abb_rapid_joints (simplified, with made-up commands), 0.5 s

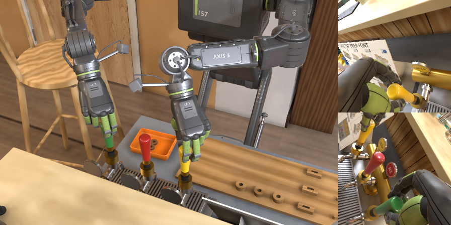R joints 97 30 -96 70 102 -53 -9, 627 -109 251, 0 0 -100, 69 72 0, 21, tips 15 28 124, 24 64 125, 6 65 125, -10 43 56, -22 42 51. L joints 93 13 -90 68 56 -98 97, 627 111 252, 0 0 -100, -69 -72 0, 21, tips 15 -28 124, 24 -64 126, 5 -64 125, -11 -43 56, -22 -42 51. Torso joints 421. Base. Camera 1284 384 985, -69 -33 -65, -42 91 -2
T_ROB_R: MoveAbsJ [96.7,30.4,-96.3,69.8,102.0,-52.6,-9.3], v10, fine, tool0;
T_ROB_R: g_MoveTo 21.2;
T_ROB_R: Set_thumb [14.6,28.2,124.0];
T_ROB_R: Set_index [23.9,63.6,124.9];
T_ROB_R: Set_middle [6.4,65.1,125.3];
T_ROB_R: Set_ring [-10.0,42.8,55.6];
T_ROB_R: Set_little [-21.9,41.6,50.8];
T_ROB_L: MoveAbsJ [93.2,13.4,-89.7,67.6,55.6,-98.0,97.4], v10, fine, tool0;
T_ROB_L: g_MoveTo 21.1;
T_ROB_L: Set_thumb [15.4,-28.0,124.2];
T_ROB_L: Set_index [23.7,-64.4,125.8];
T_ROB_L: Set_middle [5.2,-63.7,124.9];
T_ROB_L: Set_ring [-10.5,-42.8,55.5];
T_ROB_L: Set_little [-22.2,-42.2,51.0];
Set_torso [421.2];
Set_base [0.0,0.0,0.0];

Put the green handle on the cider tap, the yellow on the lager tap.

T_ROB_R: MoveAbsJ [100.1,26.7,-100.9,81.1,67.6,-64.8,62.0], v100, fine, tool0;
T_ROB_R: g_MoveTo 6.6;
T_ROB_R: Set_thumb [18.2,57.4,112.1];
T_ROB_R: Set_index [21.5,49.1,120.0];
T_ROB_R: Set_middle [5.3,49.7,118.9];
T_ROB_R: Set_ring [-10.2,42.2,56.1];
T_ROB_R: Set_little [-21.2,40.8,51.6];
T_ROB_L: MoveAbsJ [92.0,27.9,-88.2,81.2,60.8,-71.6,58.3], v150, fine, tool0;
T_ROB_L: g_MoveTo 6.5;
T_ROB_L: Set_thumb [18.1,-58.3,111.9];
T_ROB_L: Set_index [21.1,-46.2,119.6];
T_ROB_L: Set_middle [5.2,-50.8,119.5];
T_ROB_L: Set_ring [-10.7,-43.0,55.2];
T_ROB_L: Set_little [-21.8,-42.1,51.0];
Set_torso [423.7];
Set_base [0.0,0.1,0.0];
